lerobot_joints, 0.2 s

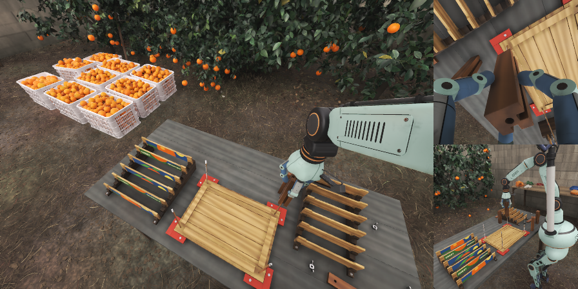R joints -21 10 109 -4 54 -97, 399 151 243, 0 -1 -100, -50 86 -1, 35, tips 0 -25 147, 21 13 147, -23 13 147. Torso joints 277. Base. Head 27 47. Camera 44 246 727, 61 31 -73, 45 -89 0
{"j1.pos": -21.2, "j2.pos": 10.3, "j3.pos": 108.7, "j4.pos": -4.3, "j5.pos": 54.0, "j6.pos": -96.6, "grip.pos": 24, "thumb_x.pos": 0.0, "thumb_y.pos": -24.9, "thumb_z.pos": 146.6, "index_x.pos": 21.4, "index_y.pos": 13.0, "index_z.pos": 146.6, "middle_x.pos": -22.6, "middle_y.pos": 12.9, "middle_z.pos": 146.6, "t1.pos": 277.3, "forward.pos": 0.0, "left.pos": 0.0, "turn_left.pos": 0.0, "pan.pos": 26.6, "tilt.pos": 46.9}

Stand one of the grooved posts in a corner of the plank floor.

{"j1.pos": -20.6, "j2.pos": 14.0, "j3.pos": 111.6, "j4.pos": -3.9, "j5.pos": 47.5, "j6.pos": -97.0, "grip.pos": 14, "thumb_x.pos": 0.0, "thumb_y.pos": -20.9, "thumb_z.pos": 145.5, "index_x.pos": 18.4, "index_y.pos": 10.0, "index_z.pos": 144.6, "middle_x.pos": -17.3, "middle_y.pos": 8.8, "middle_z.pos": 144.5, "t1.pos": 277.3, "forward.pos": -0.2, "left.pos": 0.2, "turn_left.pos": 0.0, "pan.pos": 26.6, "tilt.pos": 46.9}
